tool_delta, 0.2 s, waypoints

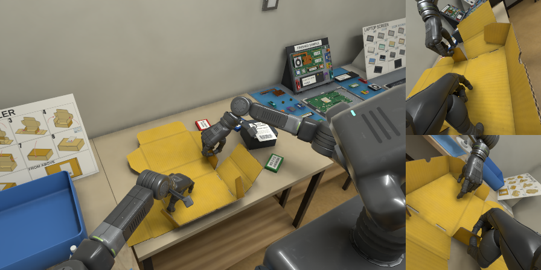R 48 728 739, -8 100 4, -88 -5 -47, 0, tips 17 36 107, 19 50 107, 6 45 62, -10 42 56, -22 41 51. L -49 774 570, 2 100 5, -52 5 -85, 54, tips 10 2 116, 15 -90 122, 6 -44 74, -10 -40 66, -22 -39 60. Base. Camera 1566, 2 65 76, 100 -2 0

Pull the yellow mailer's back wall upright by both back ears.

R521501497500494499500t503520486i503484488m500500501r500500500l501499500 L501508521495501500499t497502500i502504502m500500500r500500501l500500500 B500500500
